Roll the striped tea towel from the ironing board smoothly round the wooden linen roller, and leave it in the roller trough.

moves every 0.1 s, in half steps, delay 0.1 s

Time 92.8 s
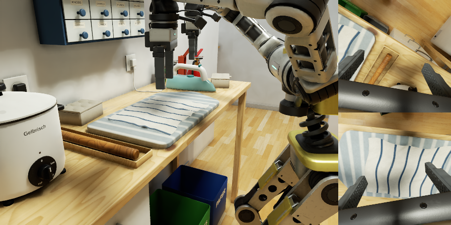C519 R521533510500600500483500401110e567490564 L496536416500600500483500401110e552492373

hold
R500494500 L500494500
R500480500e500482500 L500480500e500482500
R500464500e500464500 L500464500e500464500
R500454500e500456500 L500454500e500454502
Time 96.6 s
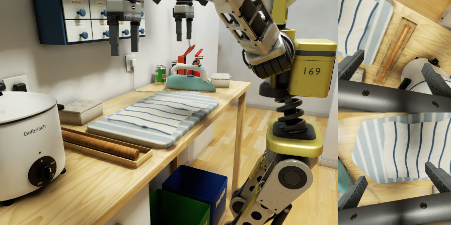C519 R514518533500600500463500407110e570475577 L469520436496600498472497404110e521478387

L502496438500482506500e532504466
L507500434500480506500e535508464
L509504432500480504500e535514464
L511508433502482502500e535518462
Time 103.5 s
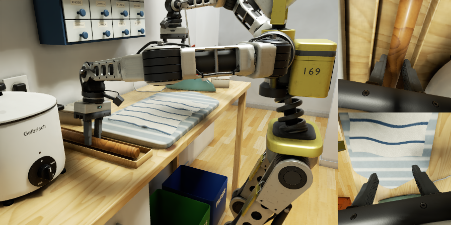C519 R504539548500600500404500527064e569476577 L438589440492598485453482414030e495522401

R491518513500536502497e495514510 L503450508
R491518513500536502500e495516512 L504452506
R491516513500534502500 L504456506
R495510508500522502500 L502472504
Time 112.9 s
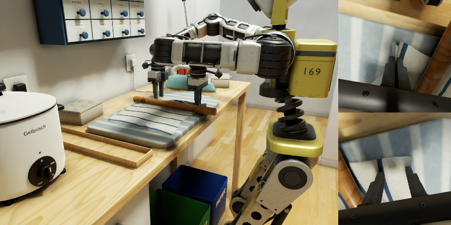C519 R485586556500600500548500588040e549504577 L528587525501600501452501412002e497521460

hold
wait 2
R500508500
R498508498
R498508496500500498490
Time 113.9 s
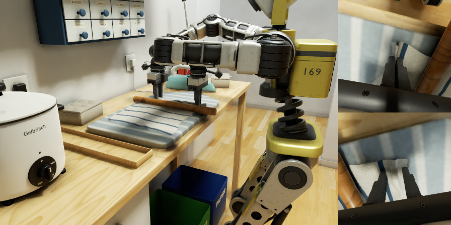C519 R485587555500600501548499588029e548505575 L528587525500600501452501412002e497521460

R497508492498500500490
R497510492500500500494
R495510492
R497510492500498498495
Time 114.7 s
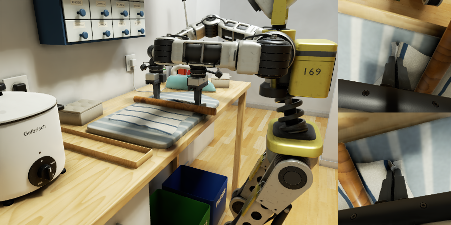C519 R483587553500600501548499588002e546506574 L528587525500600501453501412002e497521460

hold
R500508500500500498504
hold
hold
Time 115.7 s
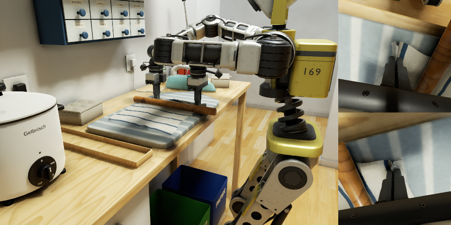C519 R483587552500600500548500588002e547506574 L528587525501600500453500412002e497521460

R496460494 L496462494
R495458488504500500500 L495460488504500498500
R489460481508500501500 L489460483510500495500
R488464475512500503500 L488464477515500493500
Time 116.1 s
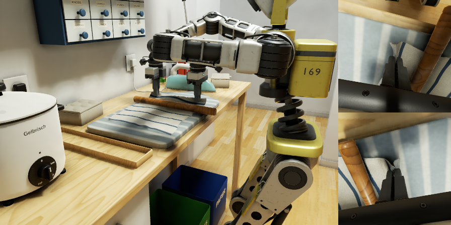C519 R483581552499600501548500588002e547502573 L528581524501600500452501412002e496518458

R484468469514498503500 L486470471517500491500
R482474465514498501500 L482474467515502491500
R479482460514500503500 L479482462515500491500
R479490458514500503500 L479490460515500491500
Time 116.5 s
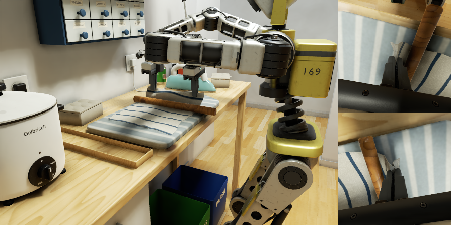C519 R479572545498599511547491588002e544498565 L524572517507599513453515413002e492517444

R479500460514498503500 L479500460515500491500e492516419
R479510460514498503500 L481508463517500491500e498516422
R480518465514498503500 L482518467515500491500
R484524469514498503500 L484526471515500491500
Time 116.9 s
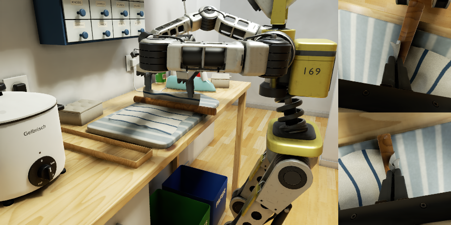C519 R475571537496598520547484587002e539498554 L520571510513596523454526415002e490520427

R487528479512498503500 L489528479515500493500
R493528487512498503500e485528479 L493524485515500493500
R496518494 L496514494
L498504498502500498500
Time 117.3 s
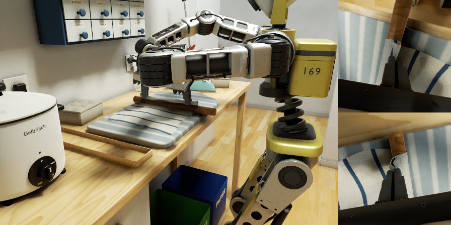C519 R472577531494595531546475585002e535502546 L517577504519592535456540420002e491527414

hold
hold
R500500500500500500513 L500502500500500500513
hold
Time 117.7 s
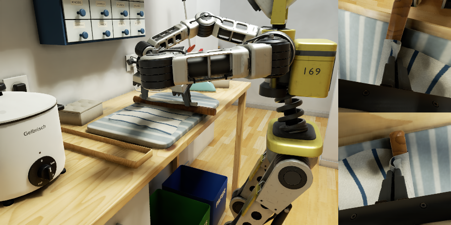C519 R471578530493595531546475585002e535503546 L517578504520591536457541420002e491528413

hold
hold
R500498498498500500503 L498498498500500500503
R495490488486502505500 L491490483494500504500
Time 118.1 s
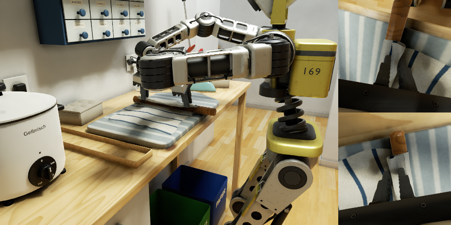C519 R471578530493595531546475585015e535503546 L517578504520591536456541420015e491528413

R490480477473502510506 L482478467487500507507
R498474478467500510500 L479464458488500505500
R509474485465500510507 L477454454490500501509
R515472489463500507500 L477446450494502498500
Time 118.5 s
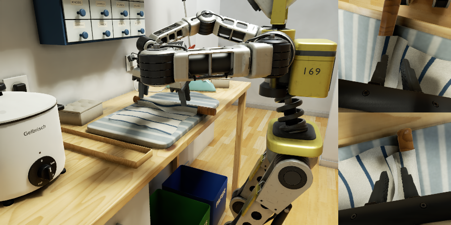C519 R470574527488598515547492588024e537501553 L513573498517594530455535418025e492524410

R517470491463498507508 L477442450496502496508
R519472491463498507500 L477438454498502494500
R519476489465500510508 L479432458498502494507
R519480487465500510500 L483428461498502494500
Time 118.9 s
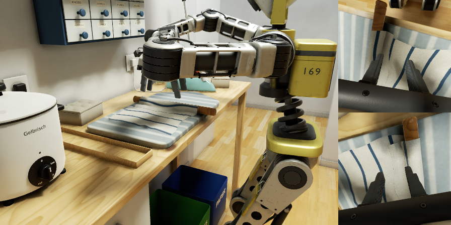C519 R474568524482598488546519587039e544499568 L508561487520594527455534417042e495519401

R519484485467498512509 L483424463501504492507e514472477
R517490483467498514500 L482422465501504492500e514470479
R517492481467498516509 L484420465501502492507
R517494481467500516500 L486420465501502492500
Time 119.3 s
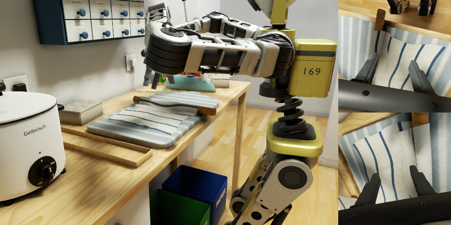C519 R478564521473589464542545579056e552503580 L504544479526593527455536418056e498513395

R518494479467500516509 L484420467501502492507
R518494479467498516500 L484420467501504490500
R518494479467498516509 L486426469501504492500
R517494481467500516500 L491454481500502496500
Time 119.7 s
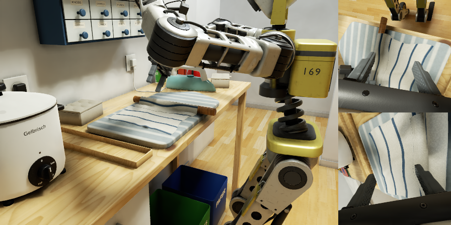C519 R482563517463573443535568565074e560511589 L501526471532591527456540419070e500508394

R519492481467500516509
R519492481469500516500 L500500500
R519492481469498516509 L500502500
R519492481467498516500
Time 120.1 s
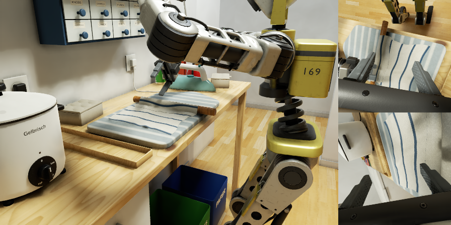C519 R485561513456555429527583548092e567522595 L500520469534590527456541420070e500507394

R519492483467500516509
R519490483467500518500
R517490485469500516500
R511496493481500509500
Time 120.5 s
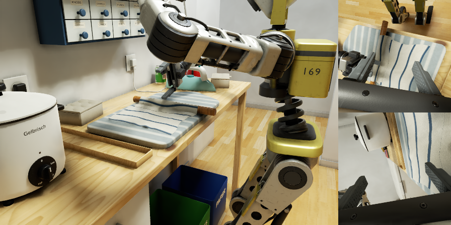C519 R490559508450527417513596523110e575539597 L500520469534590527456541420070e500507394

R504500498
hold
hold
R500516500
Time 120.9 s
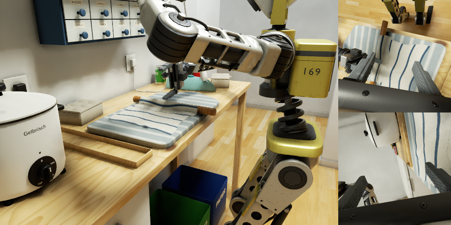C519 R491558508449518416509598515110e578546596 L500520469534590527456541420070e500507394

R500530500
R500532500
R502524504
R509510517
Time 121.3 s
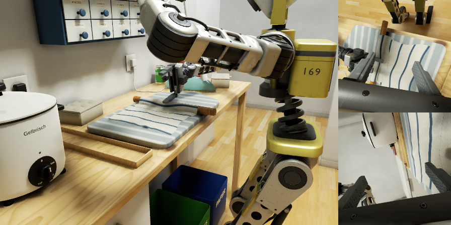C519 R491563508450518416510598515110e578549596 L500520469534590527456541420070e500507394

R518502531500500500500
R525500542
R529500548
R530504552
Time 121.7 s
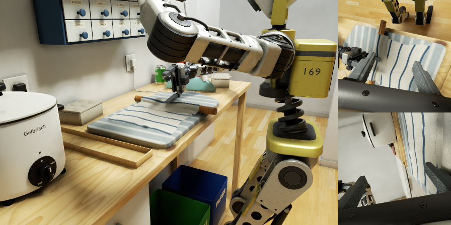C519 R495564513449518416509598515109e584550597 L500520469534590527456541420070e500507394

R530508552
R527506546
R522506534
R505508508
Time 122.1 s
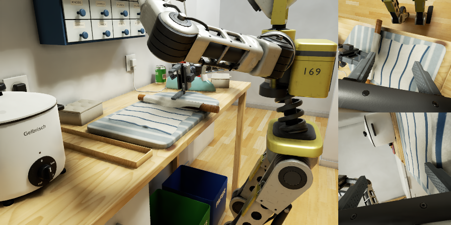C519 R501563524449518416509598515109e594549600 L500520469534590527456541420070e500507394

R489508481
R478506464
R475504456
R472506448
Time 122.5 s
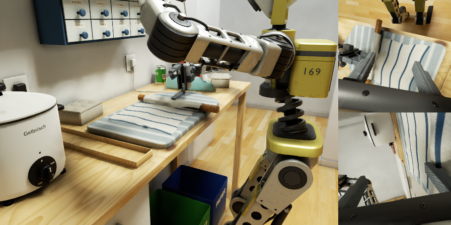C519 R500563522450517415509598515109e592549600 L500520468534590527456541420070e500507394

R468508444
R466510441
R466510441
R466512443
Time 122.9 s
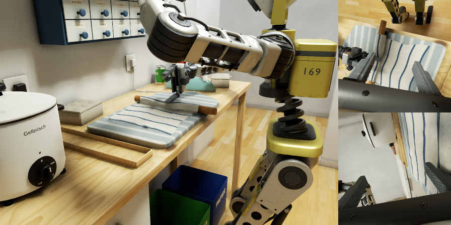C519 R494564512450518415509598515109e581551596 L500520469534590527456541420070e500507394

R466512443
R470510448
R473510454
R477508460
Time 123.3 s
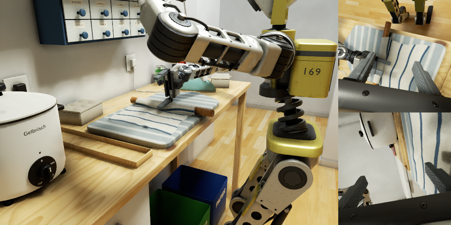C519 R486565498450518415509598516109e569550590 L500520468534590527456541420070e500507394

R480504467
R487492479
R495476492
R507466513
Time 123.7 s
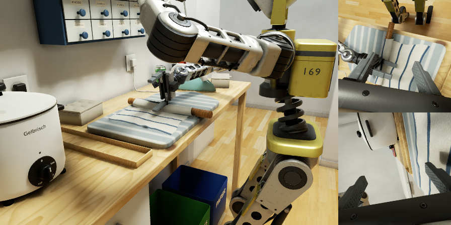C519 R482565491450518416510598516110e562549586 L500520469534590527456541420070e500507394

R520468533
R531476550
R538486561
R539492567
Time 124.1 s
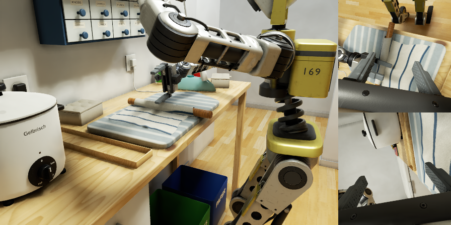C519 R484559496450518416509598515110e567545592 L500520469534590527456541420070e500507394

R538494563
R523496538
hold
hold
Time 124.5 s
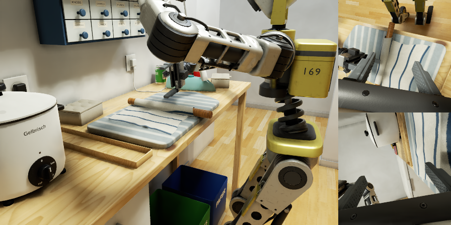C519 R493557510449518416509598515110e580545598 L500520469534590527456541420070e500507394

hold
R498516498
R496532494498498502500
R496532496
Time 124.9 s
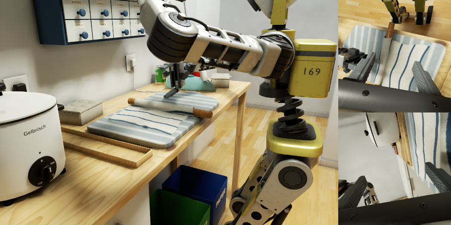C519 R493558510450518416509598515110e580546597 L500520469534590527456541420070e500507394

R498526496500500500500
R493514487
R486508477
R480506465
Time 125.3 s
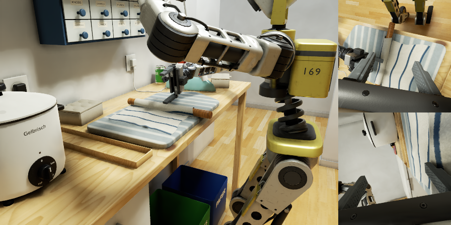C519 R492563508450517415508599514109e579551595 L500520469534590527456541420070e500507394

R475506456
R471506452
R470508448
R470510446
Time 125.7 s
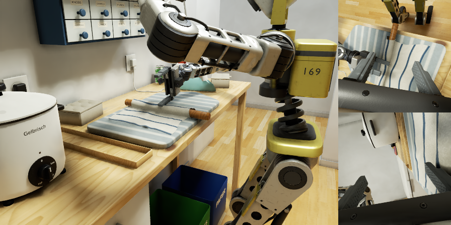C519 R486563499450517415508599514109e570550591 L500520469534590527456541420070e500507394

R468512446
R468510446
R470510448
R471510452
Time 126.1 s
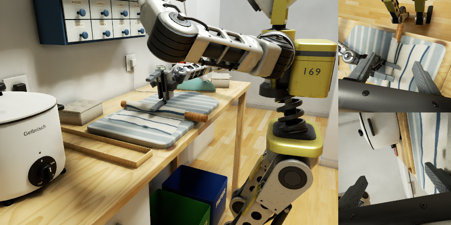C519 R479564487450517415508599515109e559549583 L500520469534590527456541420070e500507394

R475510454
R479508462
R482504471
R489492481
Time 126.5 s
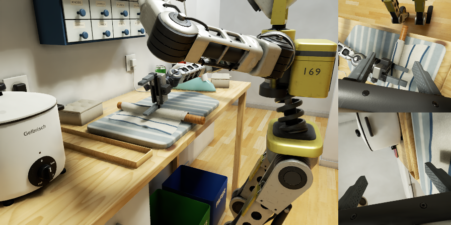C519 R474565477450517415509598515109e551549576 L500520469534590527456541420070e500507394

R495476492
R505466510
R520470529
R529478550
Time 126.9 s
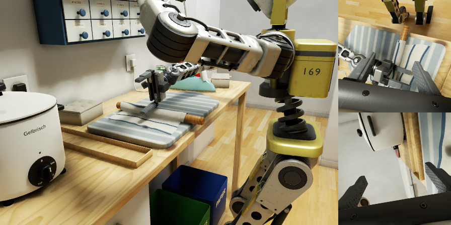C519 R472562475450517415509599515110e549544575 L500520469534590527456541420070e500507394

R534486561
R536492563
R536496559
R521498538
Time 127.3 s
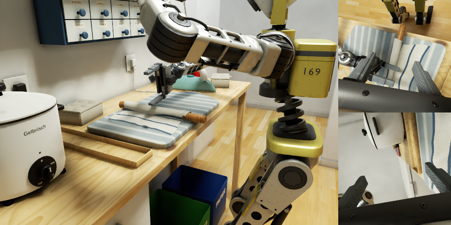C519 R480558488450517415509599515110e558542586 L500520469534590527456541420070e500507394

R507500513
hold
hold
R507514511
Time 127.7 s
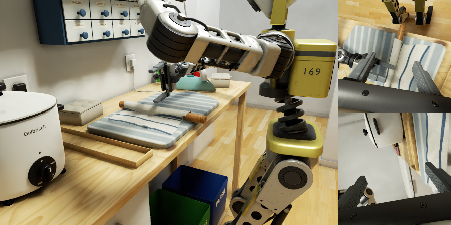C519 R483557493450517415509599515110e563543589 L500520468534590527456541420070e500507394

R513528519
R511532517
R504526506
R495516490
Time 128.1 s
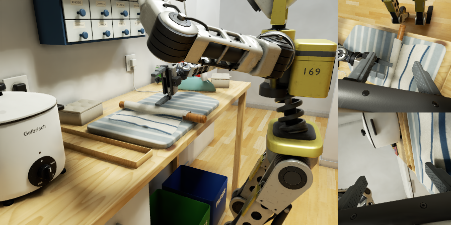C519 R485562496450517415509599515110e566547590 L500520469534590527456541420070e500507394

R486508475
R478506464
R475504456
R471506450
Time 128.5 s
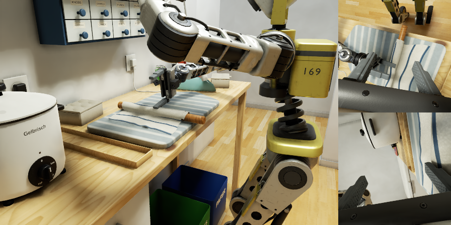C519 R482563491450517415508599514109e563549587 L500520469534590527456541420070e500507394

R468508444
R466510441
R466510441
R468510444
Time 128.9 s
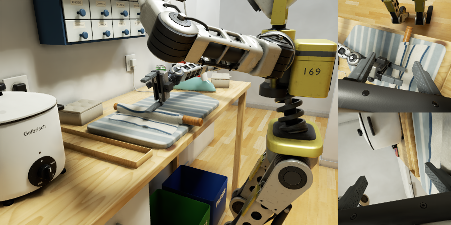C519 R476563481450517415508599515109e553547578 L500520469534590527456541420070e500507394

R468510446
R470510448
R473508452
R477508460
